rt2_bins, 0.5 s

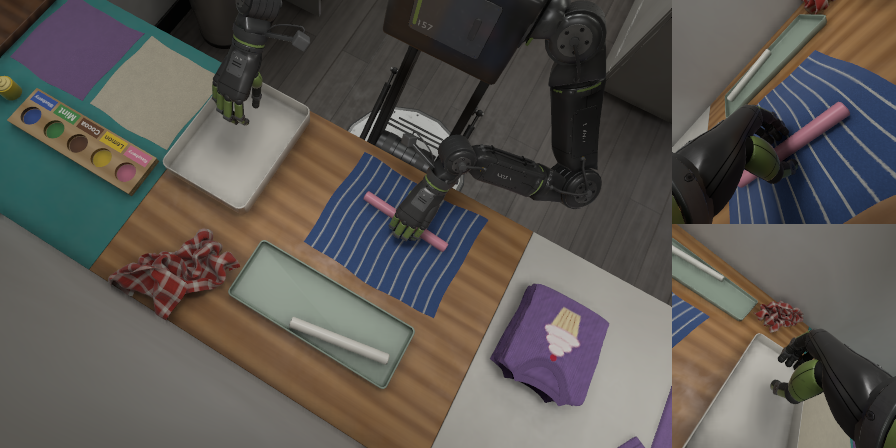R 426 -282 1000, 6 4 -100, 100 -1 6, 30, tips 15 24 125, 21 69 125, 4 70 125, -12 70 122, -28 72 109. L 406 111 820, 2 0 -100, -99 15 -2, 40, tips 15 -19 124, 21 -76 125, 4 -74 125, -13 -75 121, -28 -76 110. Base. Camera 771 102 1820, -26 -12 -96, -50 87 3

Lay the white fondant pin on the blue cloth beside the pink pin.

0 128 128 128 128 128 128 176 128 128 128 128 128 128 128 128 128 128 128 128 128 128 128 128 128 141 128 128 128 149 128 128 128 128 128 128 128 128 128 128 128 128 128 128 128 128 128 128
